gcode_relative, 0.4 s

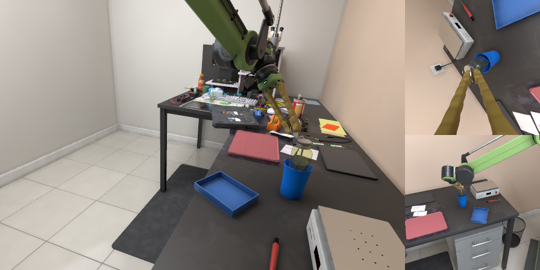R 227 -826 198, -67 -12 -73, 72 13 -68, 2. Camera -157 -332 385, 81 -45 -37, -46 -89 7

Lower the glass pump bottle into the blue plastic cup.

G91 G1 X-0.2 Y0.7 Z-52.8 A0.0 B0.0 C0.0 S0.1
